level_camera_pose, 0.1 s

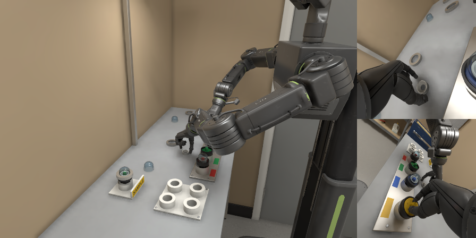R 175 473 1068, 0 100 0, -62 0 -79, 3, tips 13 27 105, 13 49 105, 5 37 56, -9 35 49, -18 34 44. L 36 522 962, 0 100 0, 70 0 -71, 29, tips 13 -10 105, 13 -68 105, 5 -36 62, -8 -34 55, -18 -33 50. Base. Camera 547, 0 37 93, 100 -1 0
R544618517500600500438500421003t500500500i500500500m500500500r500500500l500500500 L509631490500600500570500429029t500500500i500500500m500500500r500500500l500500500 B500500500

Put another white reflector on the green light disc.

R544620517500600500438500421000t500504499i500496499m500499502r500499502l501500501 L509633490500600500570500429025t500497500i500503500m500500499
